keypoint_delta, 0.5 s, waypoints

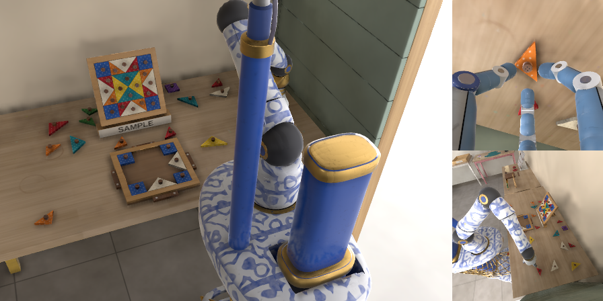R 200 1056 1307, -1 100 -1, -36 1 93, 31, tips 0 -24 147, 20 12 147, -21 12 147. Base. Camera 1107, 3 67 74, 100 -4 0

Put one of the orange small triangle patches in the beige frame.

R499526499494499518507499483t500511500i490495500m508496500
